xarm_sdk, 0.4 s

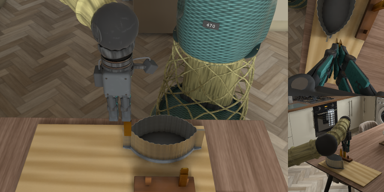R 770 -90 180, 1 1 -100, 93 38 2, 3. Camera 1210 146 710, -67 -27 -69, -38 92 2
arm.set_servo_cartesian([770.1, -89.9, 179.9, 179.1, 0.0, 112.2])
arm.set_gripper_position(22)

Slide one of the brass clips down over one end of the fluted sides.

arm.set_servo_cartesian([745.5, -116.6, 179.4, 179.1, -0.2, 112.1])
arm.set_gripper_position(1)
